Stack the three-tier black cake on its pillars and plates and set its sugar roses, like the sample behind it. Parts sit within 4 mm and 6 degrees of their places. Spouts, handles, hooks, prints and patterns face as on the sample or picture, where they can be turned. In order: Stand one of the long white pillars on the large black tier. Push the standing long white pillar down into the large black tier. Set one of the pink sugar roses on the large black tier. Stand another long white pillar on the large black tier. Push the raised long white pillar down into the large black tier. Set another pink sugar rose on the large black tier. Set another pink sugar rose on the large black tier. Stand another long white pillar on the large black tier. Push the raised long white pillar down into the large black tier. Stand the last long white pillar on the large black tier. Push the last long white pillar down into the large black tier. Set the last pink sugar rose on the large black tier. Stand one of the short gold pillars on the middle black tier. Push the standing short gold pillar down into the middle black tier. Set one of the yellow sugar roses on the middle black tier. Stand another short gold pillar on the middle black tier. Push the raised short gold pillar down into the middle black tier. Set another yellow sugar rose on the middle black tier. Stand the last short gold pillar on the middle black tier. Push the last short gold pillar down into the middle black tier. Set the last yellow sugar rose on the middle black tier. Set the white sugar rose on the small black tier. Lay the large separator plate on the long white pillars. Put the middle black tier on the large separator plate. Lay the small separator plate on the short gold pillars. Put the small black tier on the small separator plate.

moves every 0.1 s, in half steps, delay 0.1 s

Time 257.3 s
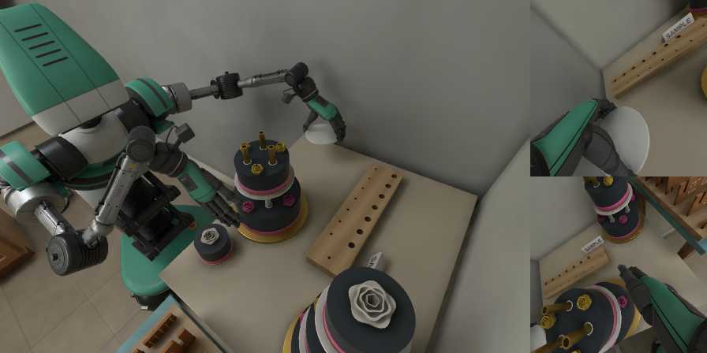C546 R468619358553558562524560424029t556604574i527643596m504653602r482645597l460620588e376630321 L536645430500600500416500554096t515520619i521390621m504390624r488393622l472396602e453624493

R488498503461486496500e488464481 L493398493500510500500
R488498503462486498500e495474490 L489386487500512500500
R488498505462488498500 L484388479500516500500
R488500505462488498500 L475392470500520500500t500492502m500507501r500501500
R490498505462488498500 L466396461500522500500
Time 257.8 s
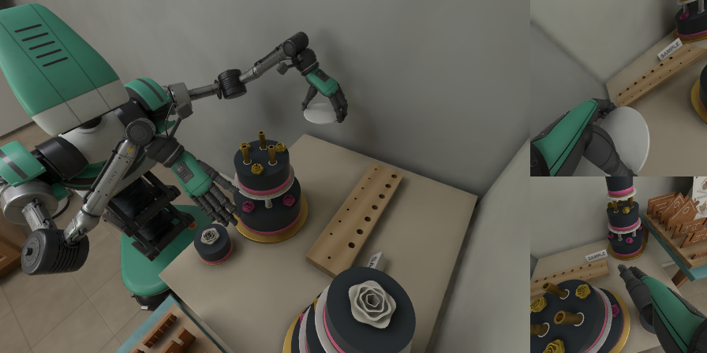C546 R465619358548575545536530412029t556604574i527643596m504653602r482645597l460620588e374621317 L534621427500600500422500562096t515520619i521390621m504390624r488393622l472396602e458618484

R490500505462486498500 L455406450500524500500
R488500505461486496500 L446420439500526500500
R488500505461486496500 L437442428500528500500
R488500505462486498500 L428460418500528500500e505486465
R490500505462488498500 L424476415500524500500e503494472
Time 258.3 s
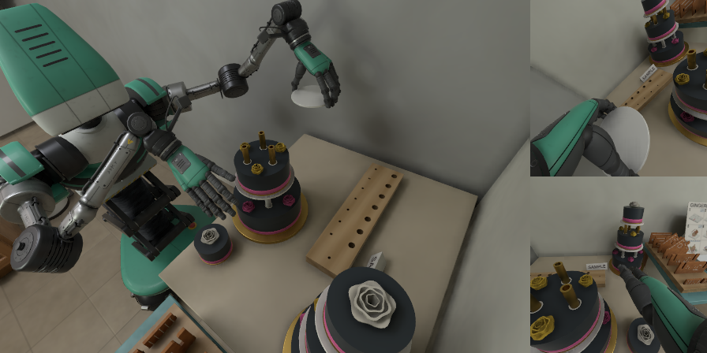C546 R463620358547585523547498412029t556604574i527643596m504653602r482645597l460620588e373617315 L522599414500600500437500578096t516519619i521390621m504390624r488393621l472396602e462609471

R490502505462488498500 L424484415500520500500e503496472
R489502507462486498500 L424488413500518502500t497493502i500510503
R489502507462486498500 L424490413498518502500
R488502505461486496500 L422488413498516502500
R488502505461488496500e491478495 L424490415498516500500
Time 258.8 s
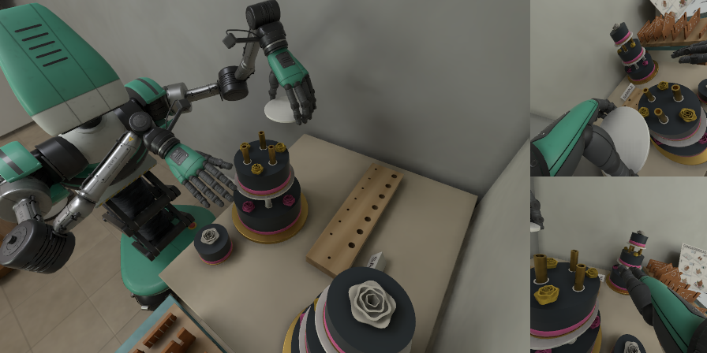C546 R460621358547588499556468424029t556604574i527643596m504653602r482645597l460620588e371613314 L502595392500600500452500588096t515520619i521390621m504390624r488393621l472396602e463608462

R488504505462488498500e491476495 L426492417500514500500
R486504505462488498500 L433498424500512500500
R486504505462486498500 L449508445500508502500
R486504505462486498500 L469516467498508500500
R486504505462486498500 L487512485
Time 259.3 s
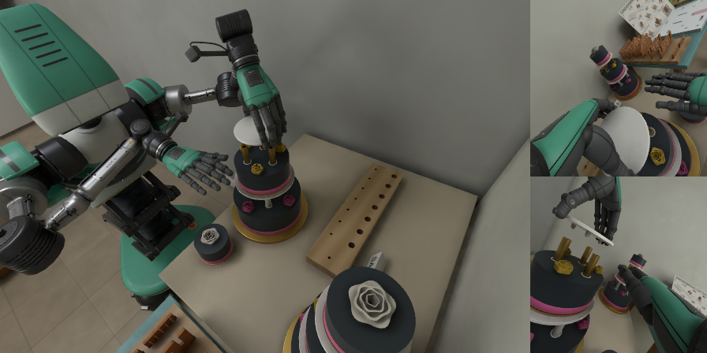C546 R457622358552582475563444446029t556604574i527643596m504653602r482645597l460620588e369608313 L485594373500600500462500593096t515520619i521390621m504390624r488393621l472396602e462608450

R487506507464488497500 L496504496
R484504505463488495500e490478497
R484506503466488497500
R486504503472490499500
R490504503482494500500
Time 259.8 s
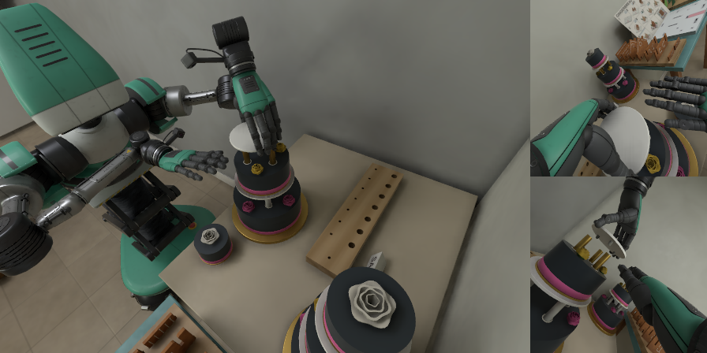C546 R454623359558569456565429475029t556604574i527643596m504653602r482645597l460620588e366603312 L483596371500600500465501593096t515520619i521390621m504390624r488393621l472396602e463609450

R496502502490496499500
hold
hold
hold
hold
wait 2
